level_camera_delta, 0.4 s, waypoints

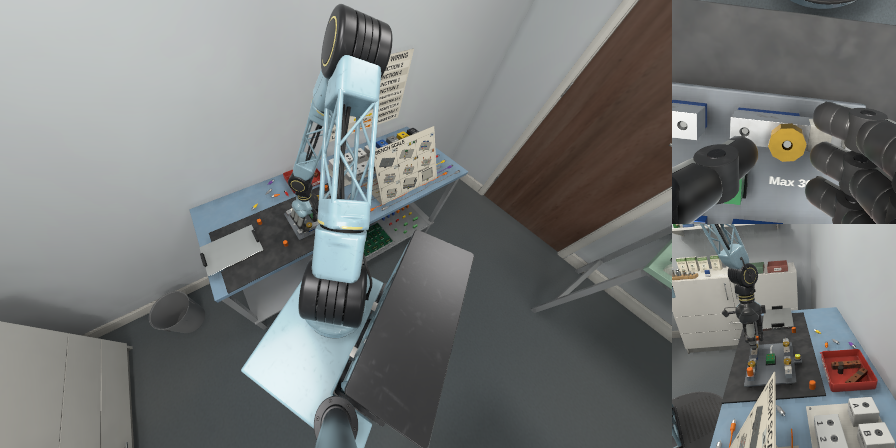R -129 871 622, 0 100 0, -83 0 -56, 37, tips 0 -31 176, 30 28 178, 0 29 178, -30 28 178. Base. Camera 967, 0 82 57, 100 0 0

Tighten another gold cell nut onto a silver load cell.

R498501500500413501499t500501500i500500500m500500500r500500500 B500500500
